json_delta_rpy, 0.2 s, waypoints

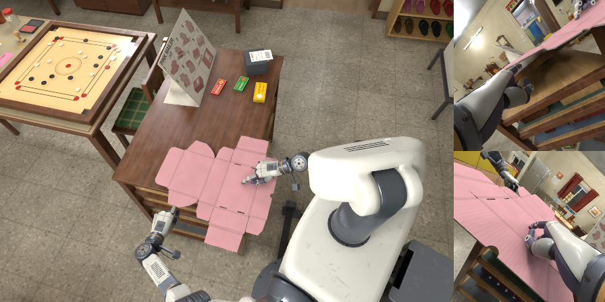R 394 -225 806, 29 21 -93, 77 53 36, 0, tips 33 78 94, 29 110 121, 5 40 64, -10 38 59, -22 37 55. L 602 90 764, 20 -50 -84, -32 78 -54, 0, tips 33 -78 94, 26 -143 98, 5 -40 64, -10 -37 59, -22 -38 54. Base. Camera 98 271 1965, 36 -40 -84, -81 -59 -7

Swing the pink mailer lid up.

{"right": {"position": {"x": -2.4, "y": -2.1, "z": -11.4}, "rotation": {"roll": -1.7, "pitch": 2.1, "yaw": 0.2}, "thumb": {"thumb_x": 0.1, "thumb_y": -0.1, "thumb_z": 0.0}, "index": {"index_x": -3.0, "index_y": -20.0, "index_z": 4.0}, "middle": {"middle_x": 0.0, "middle_y": 0.0, "middle_z": -0.1}, "ring": {"ring_x": -0.1, "ring_y": 0.0, "ring_z": -0.1}, "little": {"little_x": 0.4, "little_y": -0.2, "little_z": 0.5}}, "left": {"position": {"x": -0.7, "y": -12.1, "z": 30.7}, "rotation": {"roll": 1.7, "pitch": 0.6, "yaw": -2.0}, "thumb": {"thumb_x": -0.1, "thumb_y": 0.2, "thumb_z": -0.2}, "index": {"index_x": -0.4, "index_y": 0.9, "index_z": 1.0}, "middle": {"middle_x": 0.1, "middle_y": -0.6, "middle_z": -0.5}, "ring": {"ring_x": 0.0, "ring_y": 0.3, "ring_z": 0.6}, "little": {"little_x": 0.1, "little_y": 0.0, "little_z": -0.1}}, "base": {"forward": 0.0, "left": -0.1, "turn_left": 0.0}}
